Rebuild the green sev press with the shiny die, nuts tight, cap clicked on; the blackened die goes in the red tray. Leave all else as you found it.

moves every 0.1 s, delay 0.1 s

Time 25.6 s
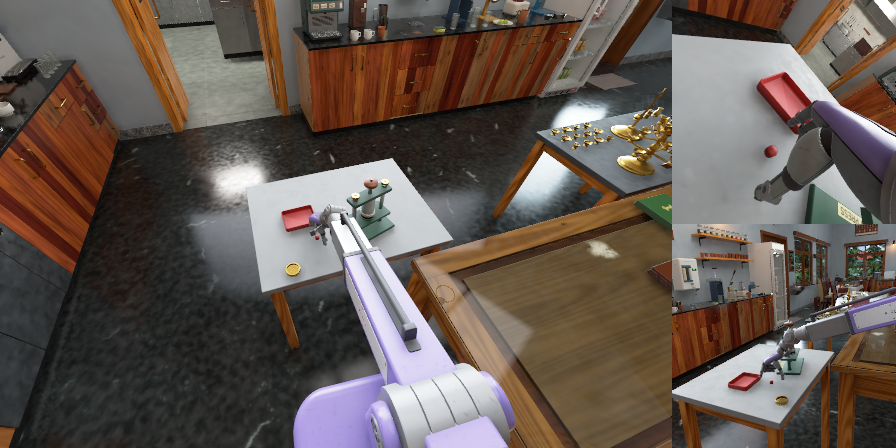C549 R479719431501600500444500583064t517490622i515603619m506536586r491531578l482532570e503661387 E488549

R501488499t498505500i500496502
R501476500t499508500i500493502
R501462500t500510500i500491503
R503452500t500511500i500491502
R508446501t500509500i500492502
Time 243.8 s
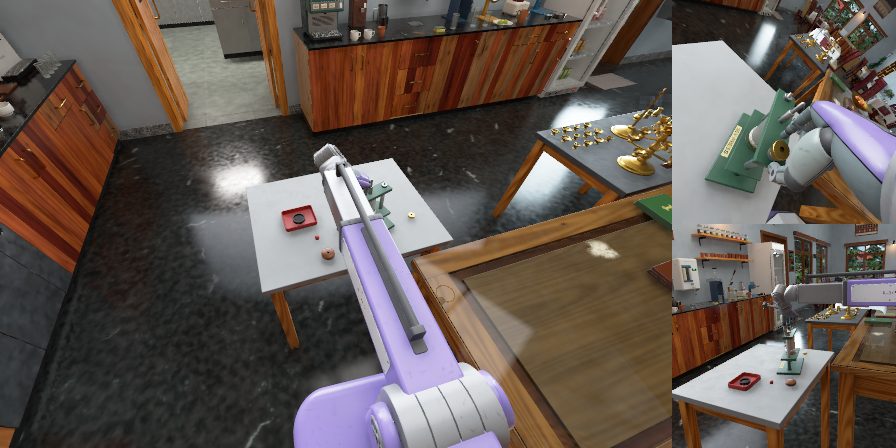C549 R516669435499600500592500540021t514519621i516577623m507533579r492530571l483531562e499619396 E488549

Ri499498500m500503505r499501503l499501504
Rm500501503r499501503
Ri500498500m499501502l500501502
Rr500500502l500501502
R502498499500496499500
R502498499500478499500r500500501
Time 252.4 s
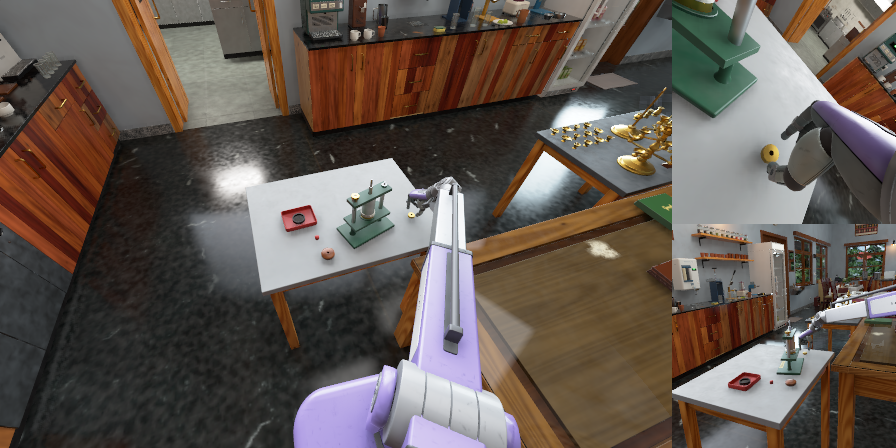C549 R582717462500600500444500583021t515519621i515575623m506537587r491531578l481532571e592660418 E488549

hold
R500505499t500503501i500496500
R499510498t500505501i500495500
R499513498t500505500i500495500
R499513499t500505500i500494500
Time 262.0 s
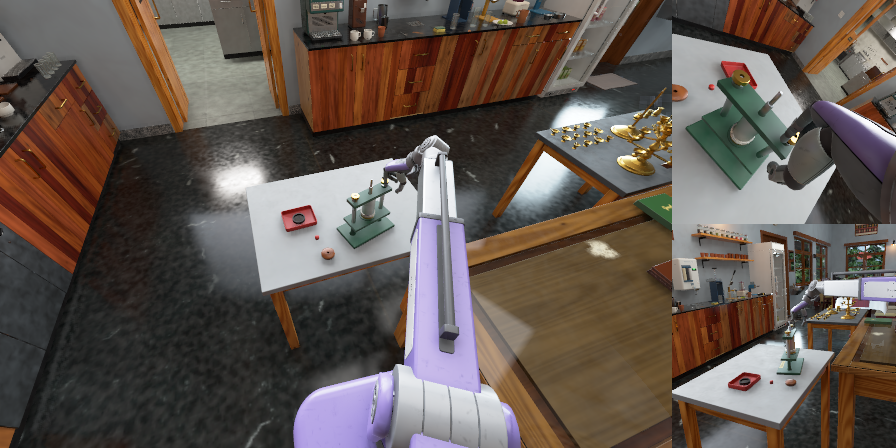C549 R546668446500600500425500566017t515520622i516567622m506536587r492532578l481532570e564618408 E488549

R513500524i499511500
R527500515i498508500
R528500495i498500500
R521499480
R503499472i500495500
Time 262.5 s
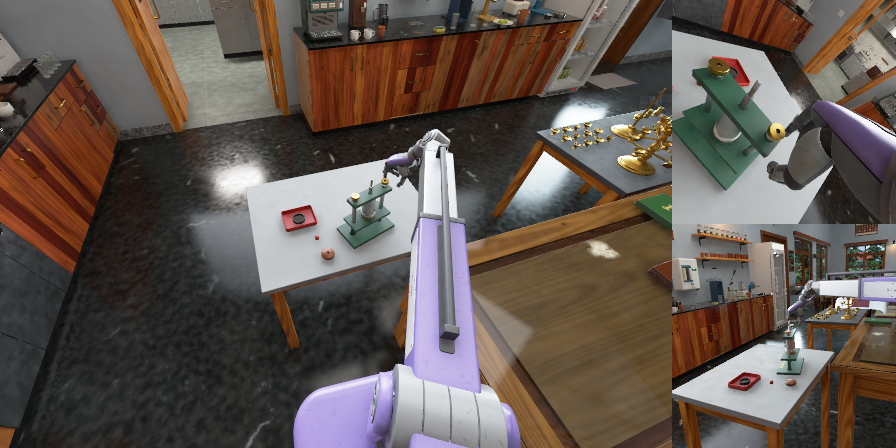C549 R553669453500600500425500566024t515520622i514582623m506536587r492532578l481532570e570618413 E488549

R487499474i501493500
R473499487i501496500
R472499504
R482499519i500501501
R496499527i500505501
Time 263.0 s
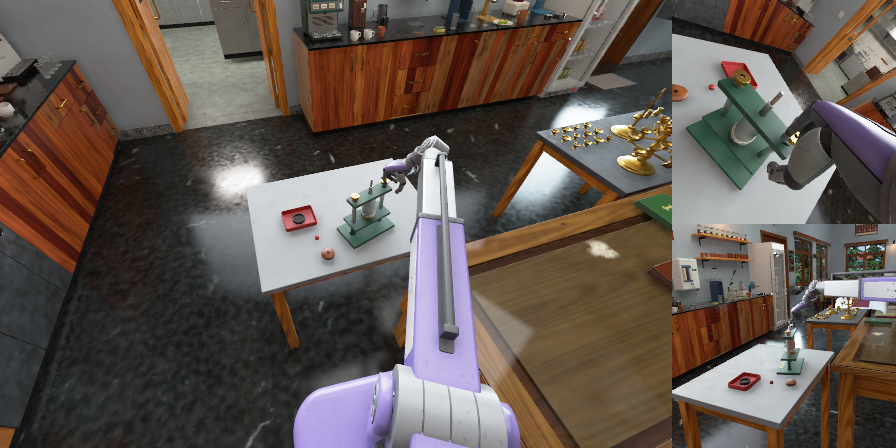C549 R547669446500600500425500566018t515520622i515569622m506536587r492532578l481532570e565618406 E488549

R513500524i499507501
R527500513i498504500
R528500494i498500500
R521499479i499496500
R504499472i500494500
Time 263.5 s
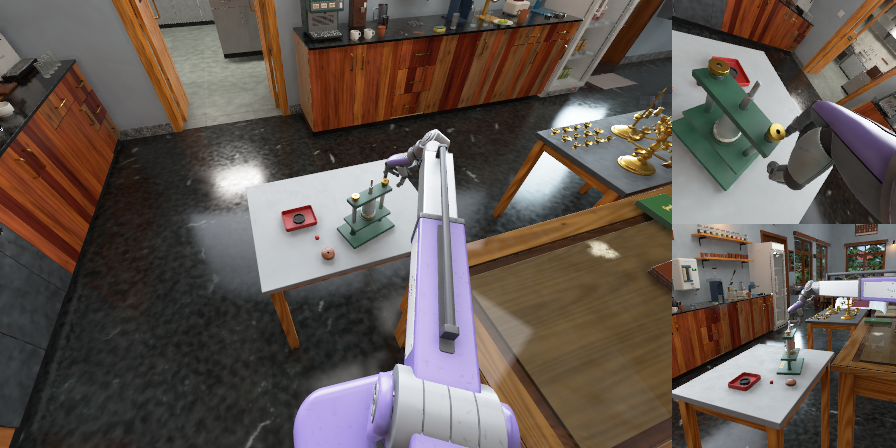C549 R553669453500600500425500566023t515520622i514581623m506536587r492532578l481532570e570618413 E488549

R488499474i501493500
R475499487
R473499504i501500500
R479499522i501503500
R489498531i500506500
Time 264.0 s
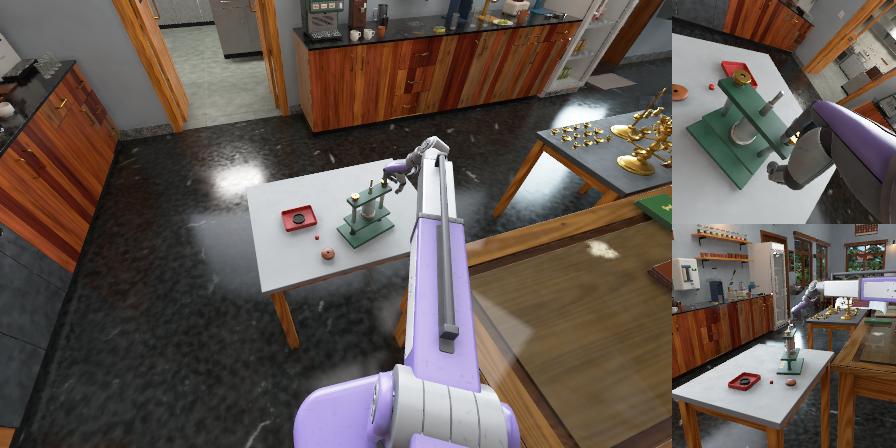C549 R547669446500600500425500566018t515520622i515569623m506536587r492532578l481532570e565618405 E488549

R497498524i499506500
R500499510500500501500
Ri500501500
Ri500499500
hold
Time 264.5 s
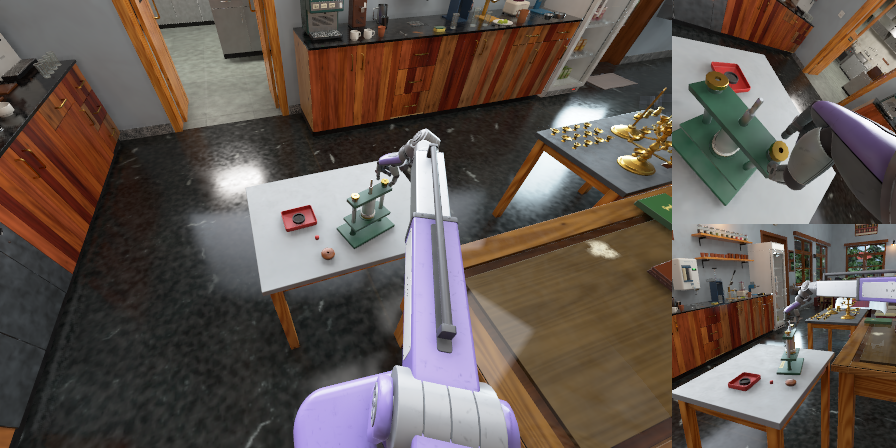C549 R544669454500600499425500566021t515520622i515576623m506536587r492532578l481532570e563618414 E488549

hold
hold
hold
R501499498
hold
R501499499
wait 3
R516499499
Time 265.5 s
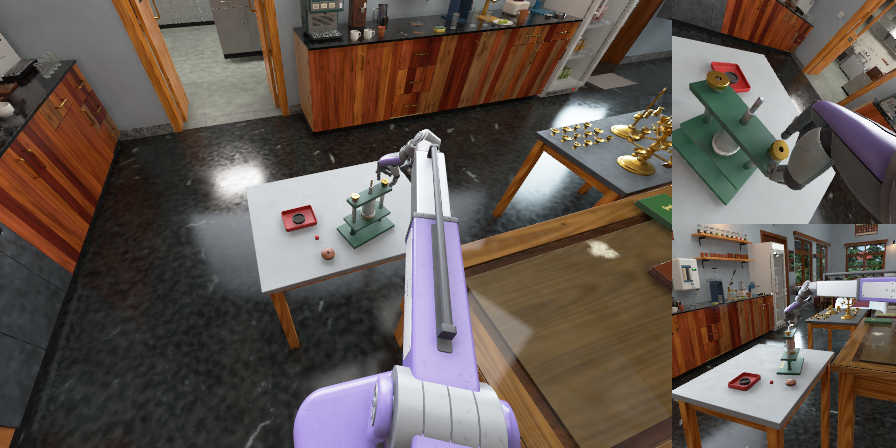C549 R544669454500600500425500566020t515520622i515575623m506536587r492532578l481532570e563618414 E488549

R530499497
R531499488
R520499478
R502499472i501495500
R487499475i501495500
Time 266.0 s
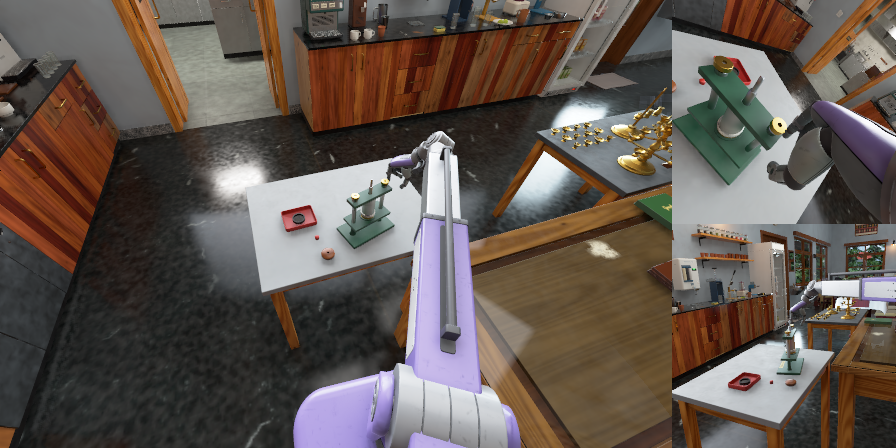C549 R555669450500600500425500566022t515520622i514578623m506536587r492532578l481532570e572618410 E488549

R475499488
R474499504500500499500i500500501
R482499519i500502500
R496499526i499506500
R513500523i498508500
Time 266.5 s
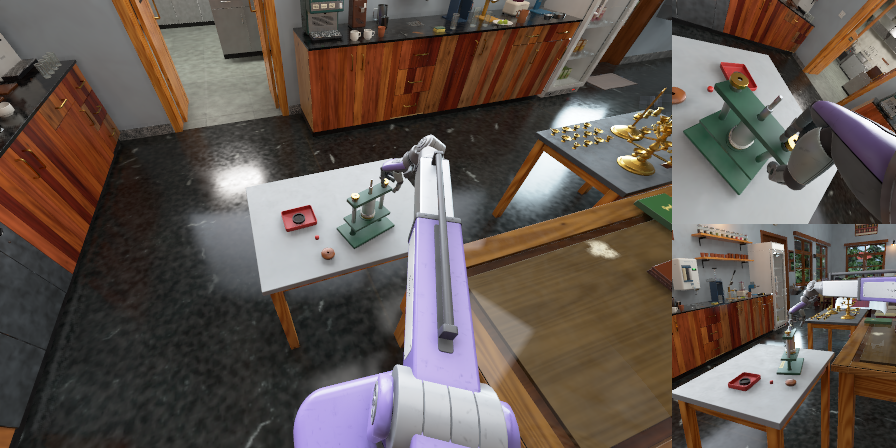C549 R546669448500600500425501566018t515520622i517569623m506536587r492532578l481532570e564618408 E488549

R527500513
R528500495
R521499479i499496499
R504499472i500495499
R488499474i501494499
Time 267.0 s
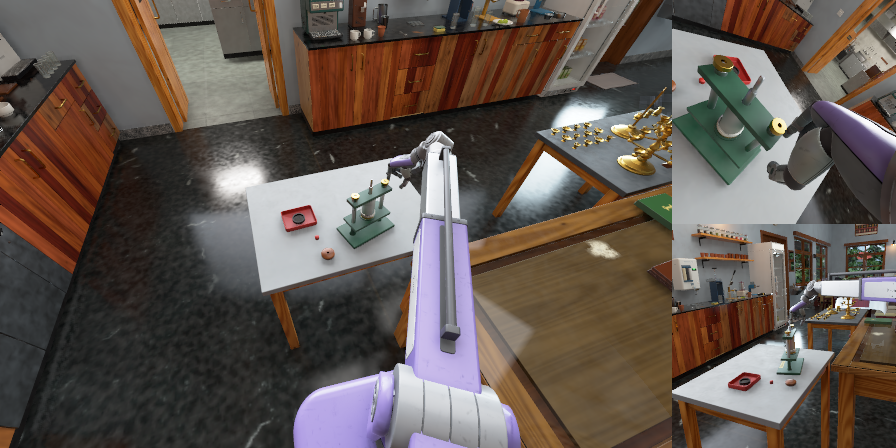C549 R554669450500600500425500566023t515520622i513580623m506536587r492532578l481532570e571618410 E488549

R473499486
R469499502i501500500
R478499521i500503501
R492500531500497500500
R500500524500483501500
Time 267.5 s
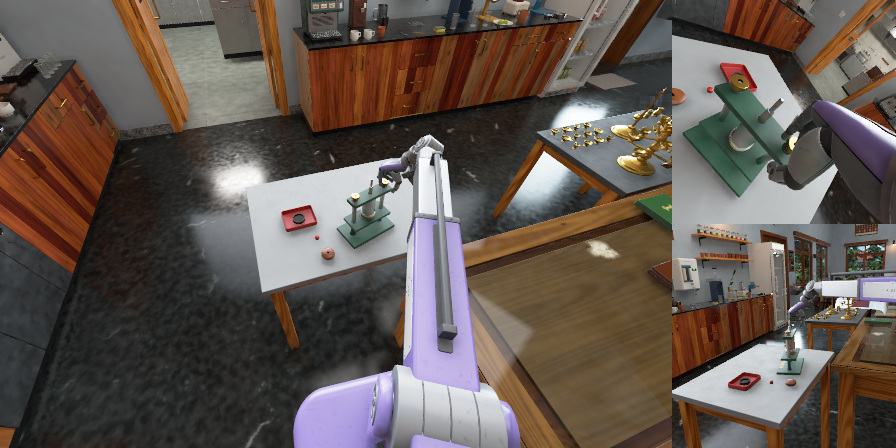C549 R544669448501600500425501566020t515520622i515574622m506536587r492532578l481532570e563618408 E488549

R501500510500467501500
R501499501501459500500
R501498498501459500500t500502500i500499500
R500499498500473500500t500505500i500496500
R500500498i500496500
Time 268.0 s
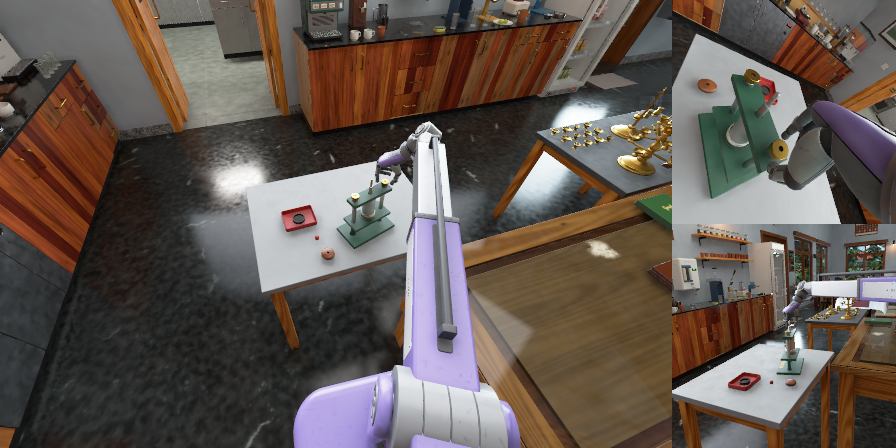C549 R544669454501600501402500520020t515520622i515575623m506536587r492532578l481532570e567619427 E488549

R500500497499498500500t500504500i500496500
Rt500504500i500496500
Ri500496500
Rt499504500i500495500
Rt500499500i501495499
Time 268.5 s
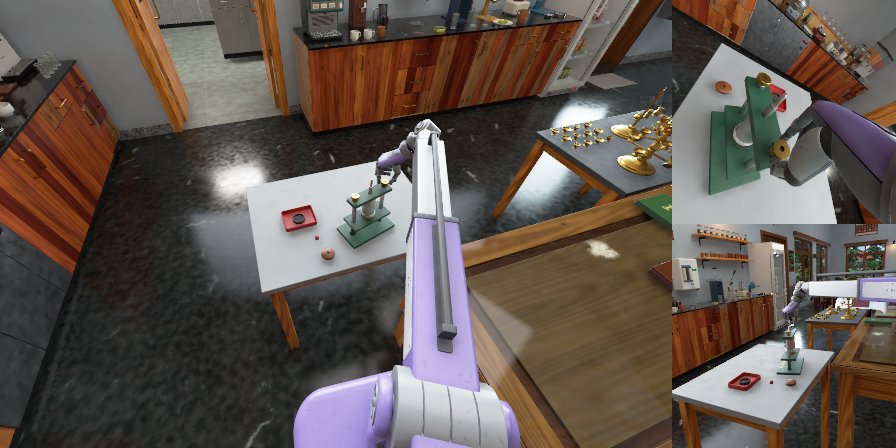C549 R544670454500600500401500511011t515526622i515569623m506536587r492532578l481532570e567619430 E488549

Rt500500499i500499500
Rt501510497i501490498m500500498r500499498l501500499
Rt502521493i503480495m500498496r500499496l502499496
Rt503528490i505472492m500498496
R500498499500510500500m500498496r500499496l502499496
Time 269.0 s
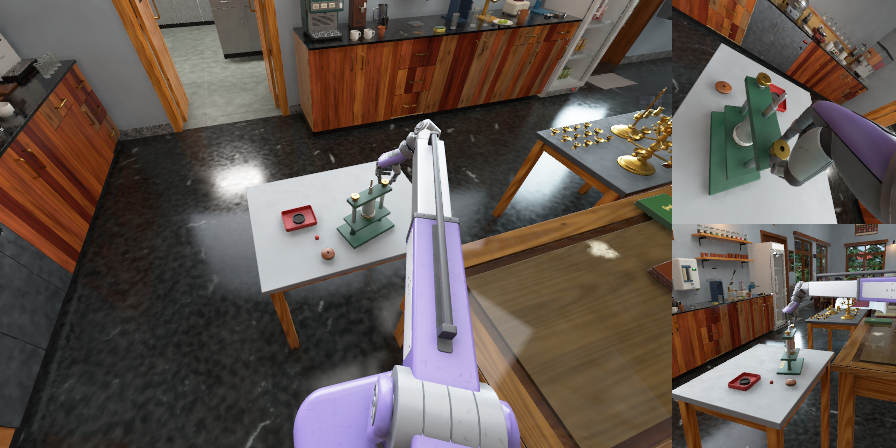C549 R544670454500600500401500511007t515528621i516565623m506535584r492531576l482532568e567619430 E488549

R500498499500529500500t504526490m500498496r500499496l502499496
R501498497500543500500t510526489i493477491m500498496r500499496
R501498498501550500500t515526489i492478491m500499496r500499496l501499496
R500498498501550500500t518525489i492476490m500499496r500499496l501500497
R500498499501550500500t517525489i496474490m500499496r500499496l500500497
